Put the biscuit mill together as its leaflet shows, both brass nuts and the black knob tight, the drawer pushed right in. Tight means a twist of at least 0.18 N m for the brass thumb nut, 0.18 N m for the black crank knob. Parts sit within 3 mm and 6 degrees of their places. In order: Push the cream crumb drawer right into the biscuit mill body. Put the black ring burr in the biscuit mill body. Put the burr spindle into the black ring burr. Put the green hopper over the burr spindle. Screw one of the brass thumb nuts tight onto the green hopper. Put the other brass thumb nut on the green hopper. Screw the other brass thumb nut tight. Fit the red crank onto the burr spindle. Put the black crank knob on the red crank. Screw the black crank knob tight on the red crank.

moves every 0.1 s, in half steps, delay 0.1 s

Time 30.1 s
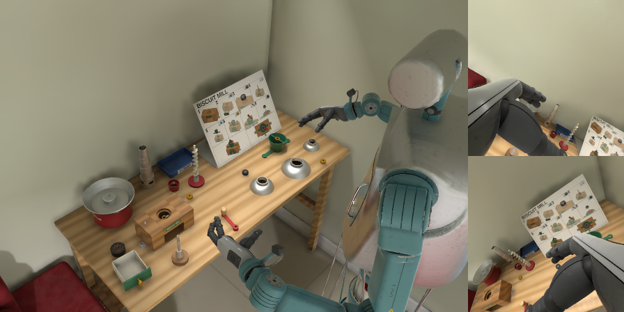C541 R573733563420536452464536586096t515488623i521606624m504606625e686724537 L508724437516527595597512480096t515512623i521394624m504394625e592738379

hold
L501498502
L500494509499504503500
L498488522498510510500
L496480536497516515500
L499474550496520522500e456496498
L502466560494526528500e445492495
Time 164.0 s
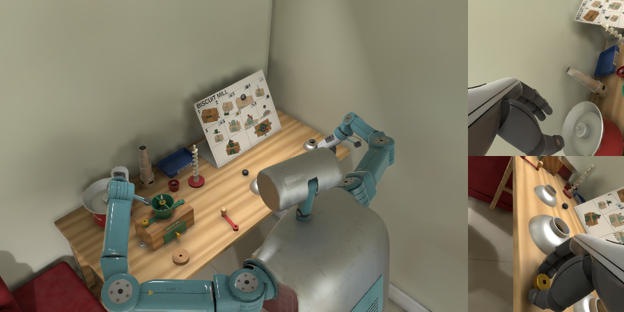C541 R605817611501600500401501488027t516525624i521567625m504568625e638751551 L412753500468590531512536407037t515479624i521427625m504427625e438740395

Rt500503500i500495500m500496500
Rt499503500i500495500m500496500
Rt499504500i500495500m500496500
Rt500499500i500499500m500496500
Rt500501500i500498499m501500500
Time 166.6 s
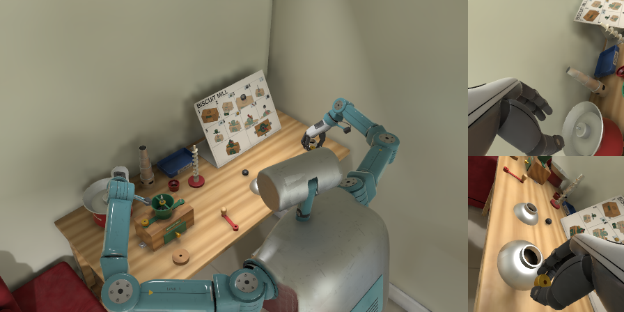C541 R588797609501600500401501490018t515529624i521561625m504563625e639747551 L412753500468590530512536407037t515479624i521427625m504427625e438740395

R400456474500506500500e476494515
R401460471500506500500e473492514
R400464469501508502500
R400468465501508502500
R398470461501508502500
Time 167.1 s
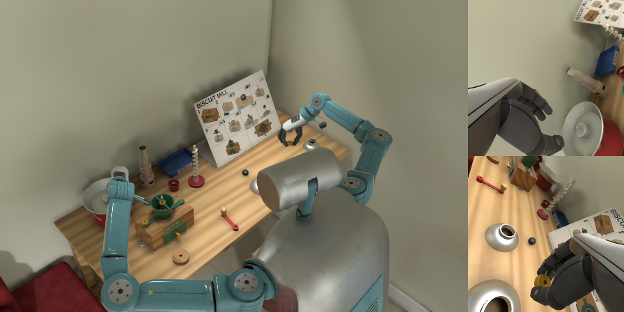C541 R559785602501600501400501497018t515529624i521561625m504563625e630746556 L412753500468590531512536407037t515479624i521427625m504427625e438739395

R399472458501508502500
R400474456501508502500
R401478453501508502500
R401482450501508502500e443492516
R403484449501510502500
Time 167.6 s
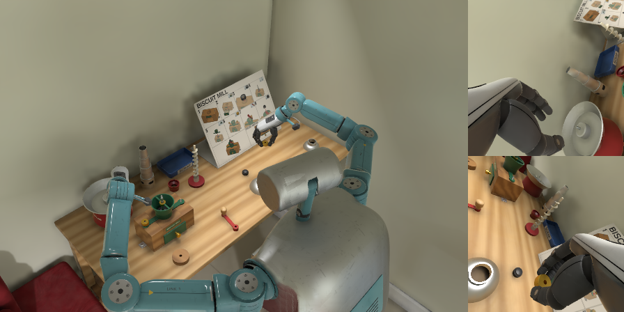C541 R532778591500600502400500504018t515529624i521561625m504563625e616746561 L412753500468590530512536407037t515479624i521427625m504427625e438740395

R404484447501510502500
R405488444501508502500t501508498m500496499
R405490439503508501500
R408494438502508499500e422488503
R409494435501508502500e422486498
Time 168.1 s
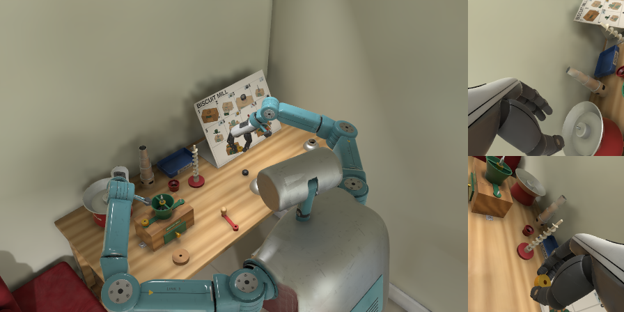C541 R506775576500600503401500512018t515529624i521561625m504563625e597743563 L412753500468590530512536407037t515479624i521427625m504427625e438740395

R411496434501508502500e419490493
R414498430501508502500e417492487
R415502429501506502500e416492483
R416504427501506502500t501509498i500494499e418492478
R419506423501506502500
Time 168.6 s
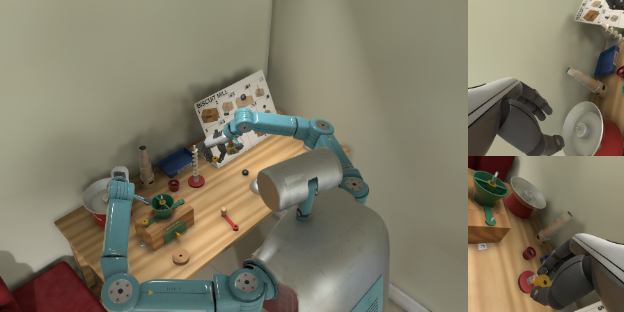C541 R485774560500600504402499518018t515528624i521561625m504563625e580741561 L412753500468590530512536407037t515479624i521427625m504427625e438740395

R424506420501506502500t501510498
R428510418t501511497i500493498m500496498
R434514417
R440520421500502500500e435500458
R454528434e449504464
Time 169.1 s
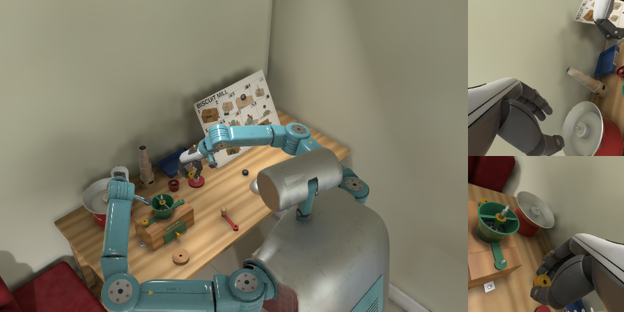C541 R465777540500600504402499522018t515529624i522560626m504563625e558741552 L412753500468590530512536407037t515479624i521427625m504427625e438740395

R466536448e463512472
R481540467
R489538483
R496530493m501495498
R501520497
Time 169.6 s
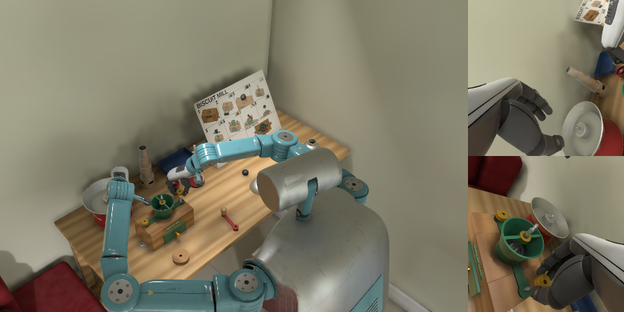C541 R456787528500600504403499523018t515529624i522560626m504563625e549745546 L412753500468590530512536407037t515479624i521427625m504427625e438740395

R500510500
hold
hold
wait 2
R503500501
hold
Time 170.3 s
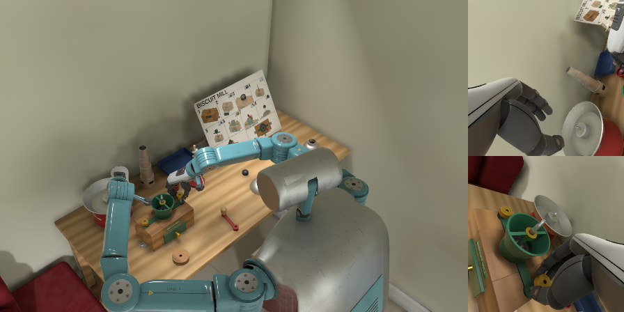C541 R456789527500600504403499523018t515529624i522560626m504563625e549746546 L412753500468590531512536407037t515479624i521427625m504427625e438740395

R502502499501500502500
R502506499
R502508499
R500510500
R500510500
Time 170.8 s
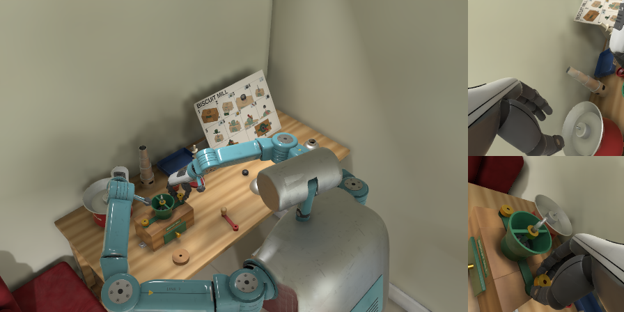C541 R457790527499600504403498523018t515529624i522560626m504563625e549746546 L412753500468590531512536407037t515479624i521427625m504427625e438740395

R500508500
R500506500
hold
hold
hold
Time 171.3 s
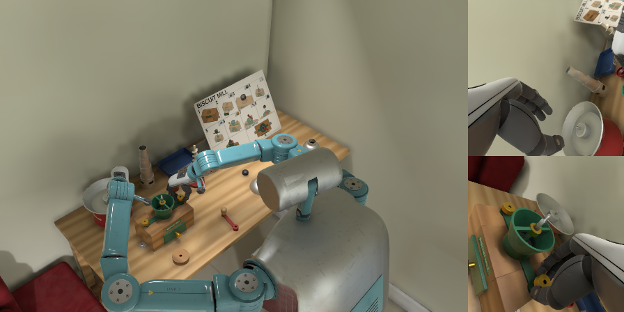C541 R457792527499600504403498523018t515529624i522560626m504563625e549748546 L412753500468590531512536407037t515479624i521427625m504427625e438740395

R500500500
R500502500
R500504500
R500506500
R500506500t502511497m500495498
R500504500t502508498i499495498m500496498 L503500501
Rt500503500i500498500m500499500 L511500508502498499500t500496500i500503500m500501500
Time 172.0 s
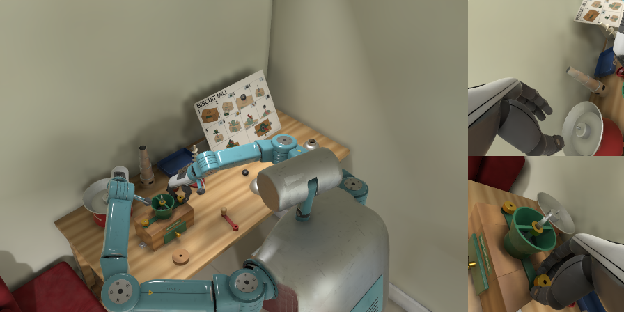C541 R457793527499600504403498523018t515529624i522560626m504563625e549748546 L412753500468590531512536407037t515479624i521427625m504427625e438740395

Rt500499500i500501500m500501500 L525500516501496497500t500499500i500501500
R501494502t500499500i500501500m500502500 L544500529502494495500t500496500i500503500m500501500
R501482502t500498500i500502500m500502500 L562500540502488490500t500501500i500499500m500501500
R501464502t500498500i500502500m500502500 L583500554501482484500t500501500
R507450505t500494500i500507500m500505500 L597498564499476480500i500499500e504480581
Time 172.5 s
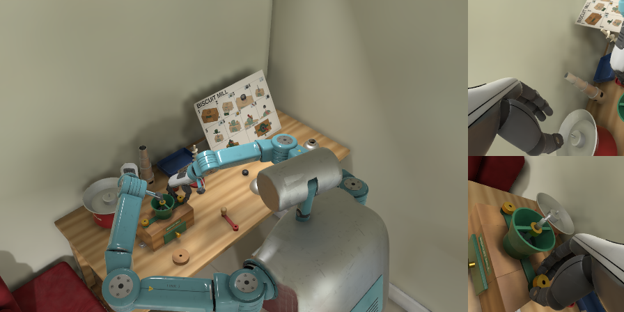C541 R457791527499600504403498523022t516527624i522562626m504565625e549748546 L421753506470591530519536409033t515476624i521430625m504428625e438739400

R520448517502498504500i500510499m500507500 L603502570497470477500e512474600
R535452531505498509500t499500500i500504500m500501500 L602508568494466476500e522474610
R556468550508498516500t500497500i499506500m500504500 L593528564489464474500e531486615
R573482566512498523500m500503500 L580544557485466472500e537490605
R588500576515496528500t500497500 L560572545482468474500e535510588
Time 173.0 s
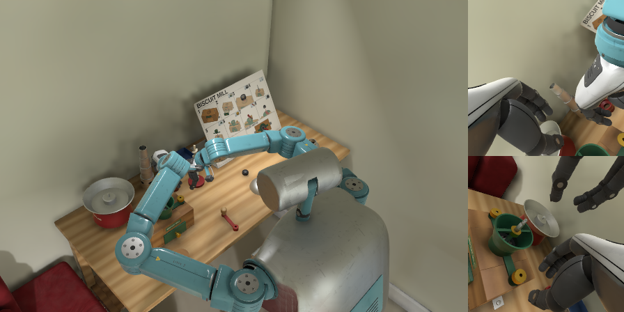C541 R464779534492599508403491522032t515523624i522571626m504570625e559743553 L447756522483597519549525417034t515478624i521428625m504429625e443734426

R593508582519494531500e644528551 L541588530482472478500e529526568
R595514586518494526500e647526534 L523592517484480483500e520536546
R595514586518496518500e638518518 L509582509487488489500e513532525
R594518584516498509500e622510504 L502560504493494495500
R589520582513498502500e611502496 L500540500496496497500
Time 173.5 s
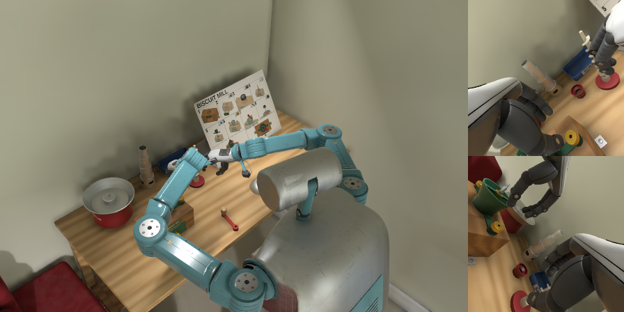C541 R487781556469592523407465514039t515520624i521574626m504573625e595749563 L457777529499600501569502428034t515478624i521428625m504429625e450740442

R577520573508498498500e590496491 L500520500
R563518559505500497500e569492489
R543512543e545494490
R528508528501500497500
R514506513501500497500
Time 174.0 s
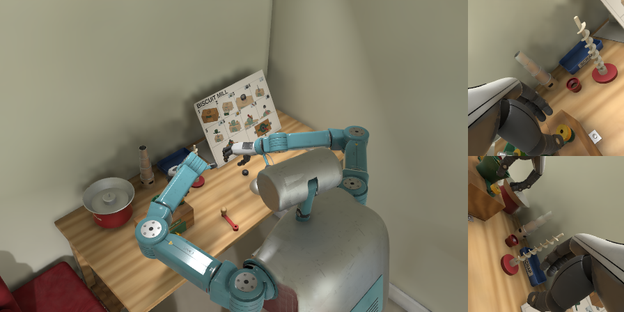C541 R507785573468590530407464510039t515520624i521574626m504573625e618748560 L458782529500600500571500429034t515478624i521428625m504429625e450742442

R503502505
hold
hold
hold
L500506500t500498500i500502500
L500514500t500494499i500504499m500502500
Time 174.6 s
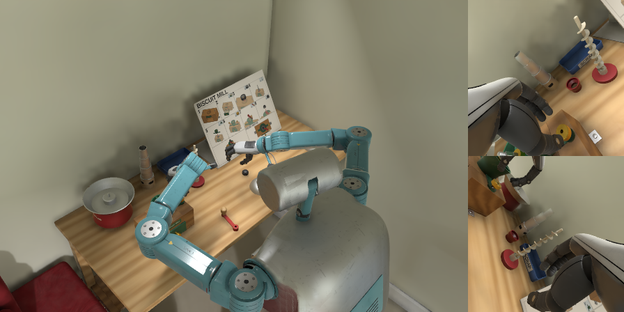C541 R508786575469590530407464510039t515520624i521574626m504573625e618748560 L457782529500600500571500429034t515478624i521428625m504429625e450742442

L500524500t500498500i500501500m500501500
L500530500t500494499i500504499m500502499
L500532500t500502500i500499500m500501500
L500530500m500500501
L500526500t500503501i500498501
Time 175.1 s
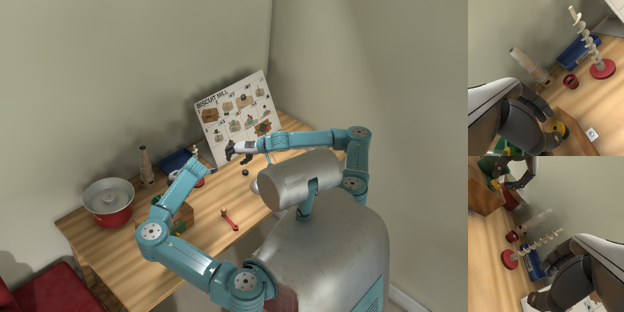C541 R508786575469590530407464510039t515520624i521574626m504573625e618748560 L457788529500600500571500429027t515473624i521432625m504431625e450746442

L500518500t500499501i500501501m500502500
L503508510t500496500i500504500m500505499
L502504517t500498500i500502500m500502500
L486502507t501491498i500506498m500504499
L468500487t501483495i500510497m500505498
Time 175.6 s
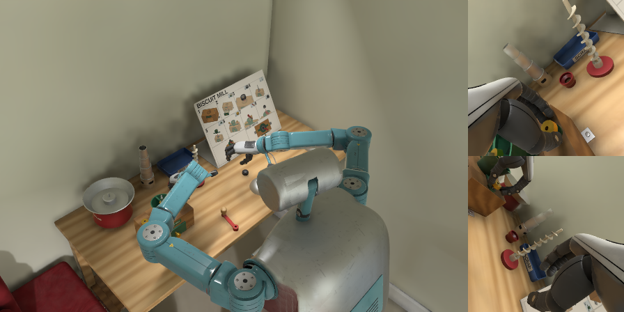C541 R508786575469590530407464510039t515520624i521574626m504573625e618748560 L458792531500600500571500429026t515474624i521433625m504434625e451748443

L470500468t501478494i499512497m500506498
L482500462
L508500476t496483495i499505498m500501500
L533498498t498490497i500508498m500501500
L546498528t501502501i500505499m500501501e519494533
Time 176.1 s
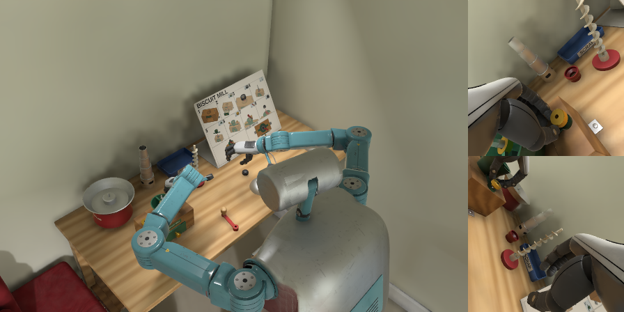C541 R508786575469590530407464510039t515520624i521574626m504573625e618748560 L454793525500600500571500429007t516461621i520438624m504439623e448749438

L548500547t502506503i501507499m500500501e526492545
L530500548t504503502i501507499m500498501
L502500533t504498500i501504499
L468498499t500504501i500496501m501501500
L458500472
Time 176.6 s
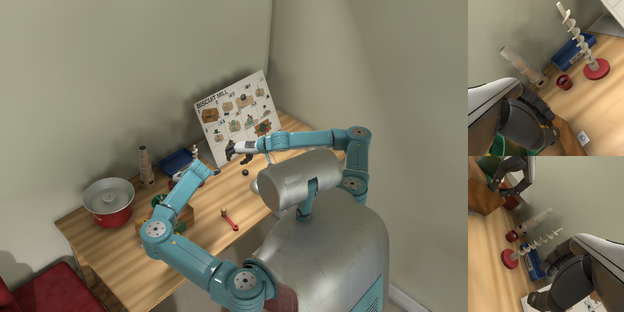C541 R508786575469590530407464510039t515520624i521574626m504573625e618748560 L459792533500600499570500429013t516466624i521439625m504437625e452748445

L469502458t496505500m500498500
L482502453t492502500
L507504471t491497499
L538502500t496498500
R503500501 L544500529t499498500
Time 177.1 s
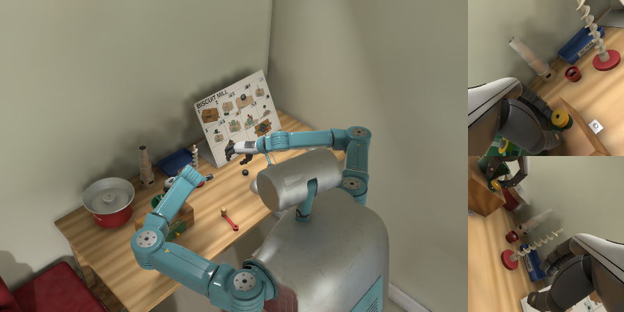C541 R507786574469590530407464510039t515520624i521574626m504573625e618748560 L455793525500600500571500429023t516473625i521435626m504435625e448749438

L539500545i501506499e528494544
L516502539i501509498e522492534
L488500524i501503499m501506499
L462500497i500500499
L457500475i500499500m500501500
